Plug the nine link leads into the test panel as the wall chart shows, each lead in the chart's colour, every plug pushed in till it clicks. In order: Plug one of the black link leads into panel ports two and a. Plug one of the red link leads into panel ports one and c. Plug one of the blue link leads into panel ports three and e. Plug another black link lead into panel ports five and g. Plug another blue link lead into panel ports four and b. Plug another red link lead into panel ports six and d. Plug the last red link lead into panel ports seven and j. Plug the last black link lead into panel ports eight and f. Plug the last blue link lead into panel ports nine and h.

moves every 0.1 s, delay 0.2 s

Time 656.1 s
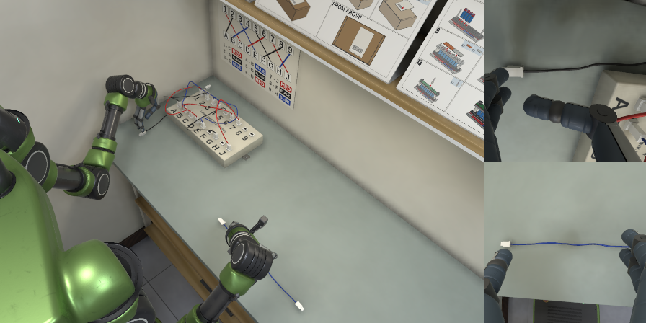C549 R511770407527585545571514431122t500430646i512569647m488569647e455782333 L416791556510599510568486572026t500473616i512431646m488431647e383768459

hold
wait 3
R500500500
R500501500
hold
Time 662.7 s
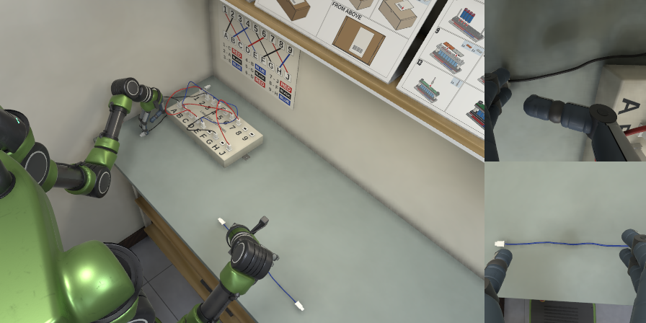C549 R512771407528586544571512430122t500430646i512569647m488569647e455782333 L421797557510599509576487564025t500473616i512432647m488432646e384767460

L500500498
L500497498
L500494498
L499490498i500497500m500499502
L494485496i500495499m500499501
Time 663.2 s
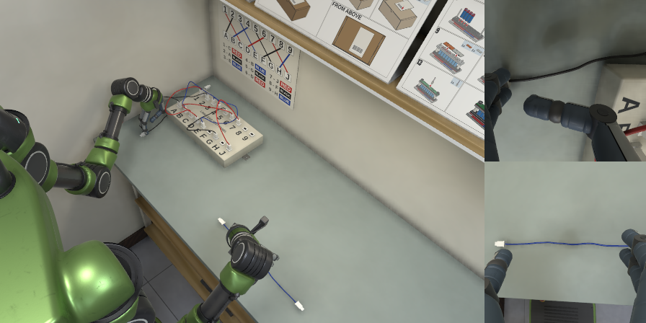C549 R512771407528586544571512430122t500430646i512569647m488569647e455782333 L421796557510599509576487564024t500473616i512433647m488432646e384767460

L490481493i500497499
L491485493i500500499
hold
Li500501500
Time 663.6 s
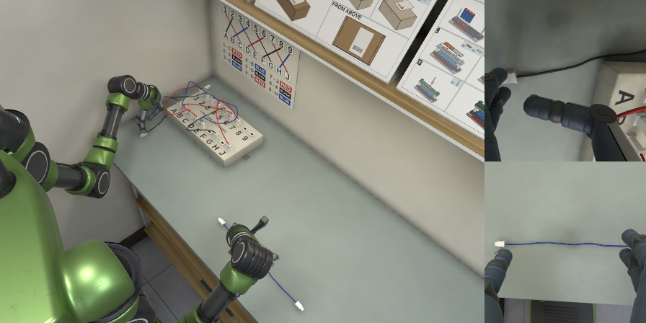C549 R512771407528586544571512430122t500430646i512569647m488569647e455782333 L419792556511599509576486564026t500473616i512429647m488431647e383767459

hold
hold
L501502504500495500500
L503507510500488500500
L504510512500486500500
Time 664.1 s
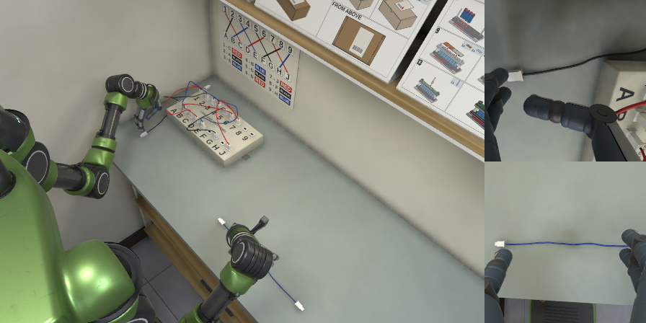C549 R512771407528586543571512430122t500430646i512569647m488569647e455782333 L418791555511599509576486564026t500473616i512431646m488431647e382768459

L503509508
L502506503
L500504500
L500504499
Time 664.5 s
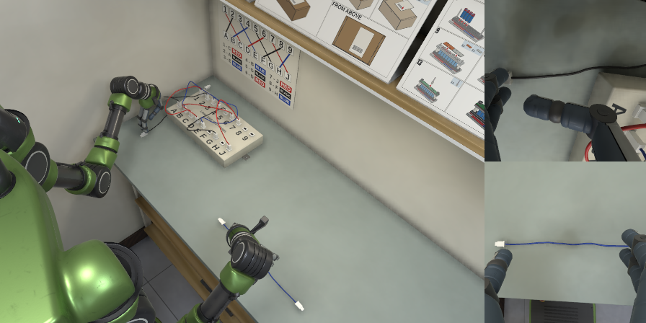C549 R512771407528586543571512430122t500430646i512569647m488569647e455782333 L419794559510599510567486573026t500473616i512431646m488431647e384767460

L500505499
L500506498
L500507498
L499509497m500501500
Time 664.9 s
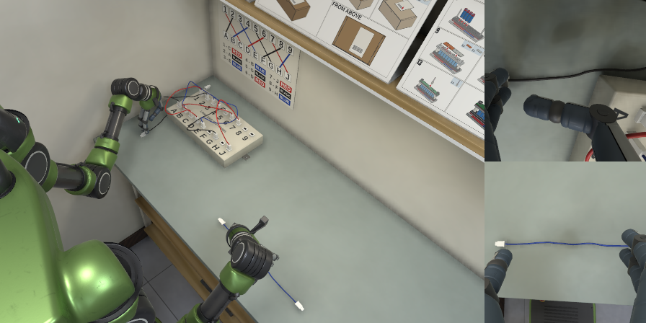C549 R511771407528586544571512430122t500430646i512569647m488569647e455782333 L419796559510599510567486573026t500473616i512431646m488430647e384767459

L499512497m500502500
L499512498
L499515498i500501501m500503501
L499516498i500504502m500504502
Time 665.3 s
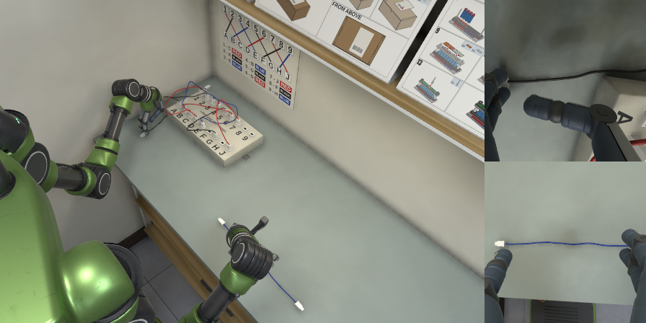C549 R511771407528586544571512430122t500430646i512569647m488569647e455782333 L419797558509599510567487573027t500473616i512430646m488430646e384768459

L499519497i500506503m500506504
L499519497i500508504m500508505
L499522497i500511504m500510505
L499523497i500512504m500510504
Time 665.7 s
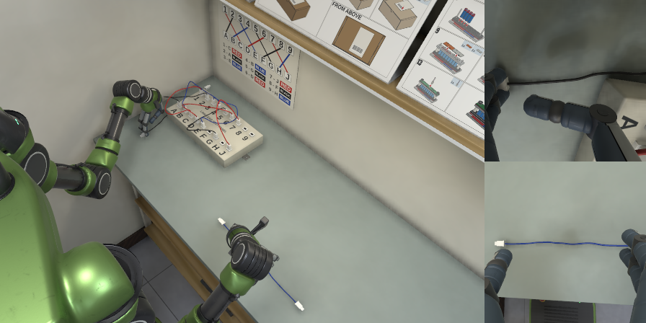C549 R512771406528585544571513430122t500430646i512569647m488569647e455782333 L419798558507599509567488573027t500473616i512429646m488429646e384767459

L500522497i500513503m500510503
L500517498m500510502
L500510499i500511502m500509501
L501504500i500510501
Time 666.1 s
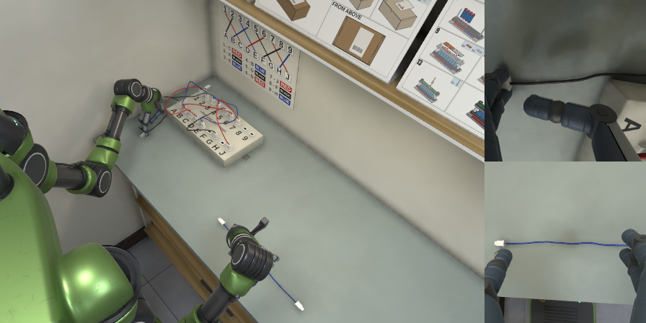C549 R512771406528585544571513430122t500430646i512569647m488569647e455782333 L419799558505600507567491574025t500473616i512432647m488432647e384766461

L501498501i500509501m500506501
L501493502i500507501m500505501
L501490502i500505502m500503501
L500490501i500500502m500498501
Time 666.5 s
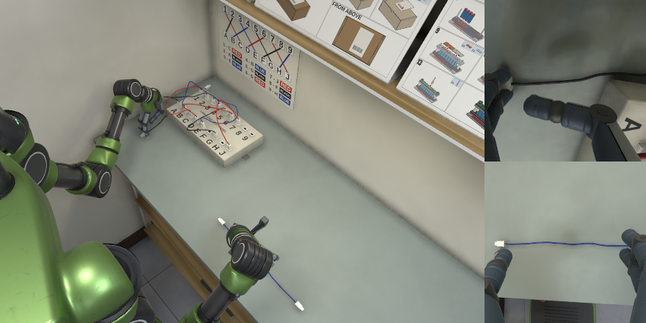C549 R512771407528586544571512430122t500430646i512569647m488569647e455782333 L419798558507600507567490573023t500473616i512434646m488434647e384767460

Li500496501m500492499
Li500493499m500489498
hold
hold
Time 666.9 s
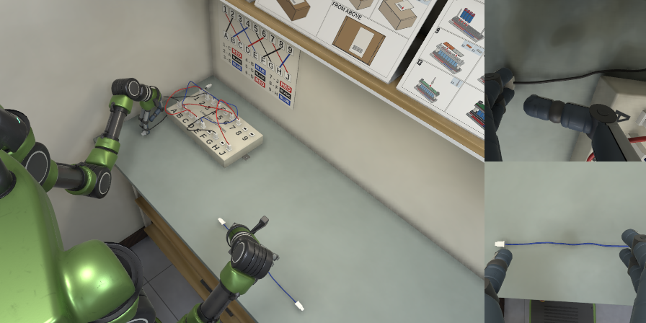C549 R512771407528586543571512430122t500430646i512569647m488569647e455782333 L419796559509599510567486573024t500473616i512433648m488433648e384767459

hold
hold
L498494496
L495489494
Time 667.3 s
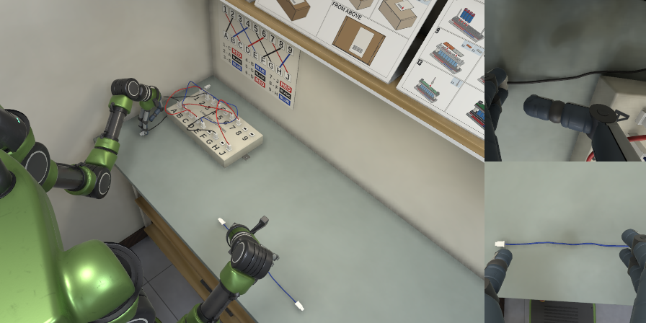C549 R512771407528586543571512430122t500430646i512569647m488569647e455782333 L419796559510599510567486573029t500473616i512428646m488427647e384768459

L491485491
L487483488
L483486483
L479489479
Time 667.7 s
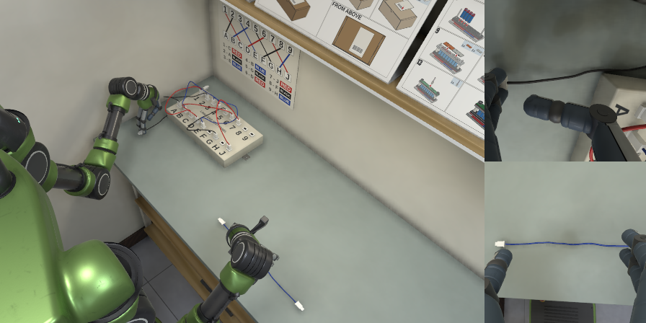C549 R511771407528586544571512430122t500430646i512569647m488569647e455782333 L417793557510599510567486573029t500473616i512428646m488427647e383768459

L475493476
L472495474
L472497473
L474498471
